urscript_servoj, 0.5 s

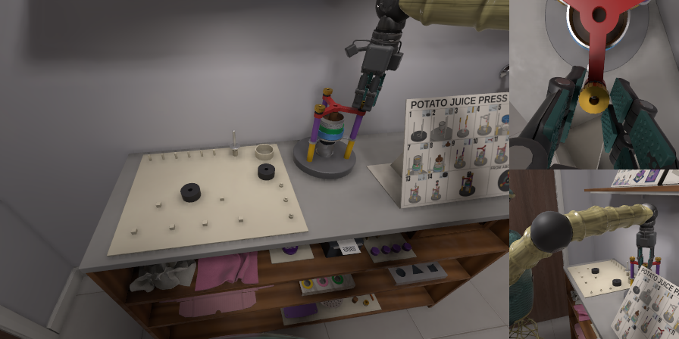R joints 138 48 49 95 -60 -88 164, 744 -350 238, -1 0 -100, 77 -64 -1, 29. Torso joints 509. Base. Head -3 41. Camera 134 -5 526, 75 -4 -66, -5 -100 0
servoj([2.4162, 0.8456, 0.8601, 1.6508, -1.0481, -1.5283, 2.8570])
rq_move(188)
set_torso([0.509])
set_base([0.000, 0.000, 0.0000])
set_head([-0.0491, 0.7191])

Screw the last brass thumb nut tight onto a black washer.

servoj([2.3954, 0.8554, 0.8931, 1.6518, -1.0671, -1.5439, 2.5903])
rq_move(166)
set_base([0.000, 0.000, 0.0001])
